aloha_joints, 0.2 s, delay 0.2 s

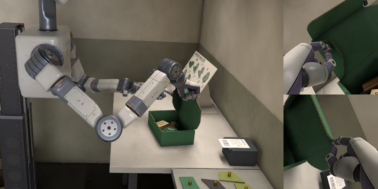R joints 49 21 -23 95 45 -85 -19, 650 -141 218, 24 -4 -97, 66 74 13, 0, tips 33 78 94, 30 113 120, 5 40 64, -9 37 58, -22 38 55. L joints 10 34 -31 116 -18 -30 52, 585 136 121, 71 -21 -67, -64 19 -75, 0, tips 33 -78 95, 31 -110 120, 5 -40 64, -10 -38 59, -22 -38 55. Torso joints 694. Base. Camera 348 -1442 745, 7 93 -35, 100 -6 5
[0.171, 0.592, -0.539, 2.024, -0.321, -0.520, 0.905, 0.00, 0.033, -0.078, 0.095, 0.031, -0.110, 0.120, 0.005, -0.040, 0.064, -0.010, -0.038, 0.059, -0.022, -0.038, 0.055, 0.850, 0.367, -0.397, 1.663, 0.785, -1.482, -0.337, 0.00, 0.033, 0.078, 0.094, 0.030, 0.113, 0.120, 0.005, 0.040, 0.064, -0.009, 0.037, 0.058, -0.022, 0.038, 0.055, 0.694, 0.000, 0.000, 0.000]

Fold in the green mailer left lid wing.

[0.136, 0.647, -0.503, 2.042, -0.299, -0.487, 0.922, 0.00, 0.033, -0.078, 0.095, 0.031, -0.113, 0.119, 0.005, -0.040, 0.064, -0.010, -0.038, 0.059, -0.022, -0.037, 0.056, 0.851, 0.365, -0.399, 1.666, 0.788, -1.483, -0.339, 0.00, 0.033, 0.078, 0.095, 0.031, 0.112, 0.120, 0.005, 0.040, 0.064, -0.010, 0.037, 0.058, -0.022, 0.038, 0.055, 0.694, 0.000, 0.000, 0.000]
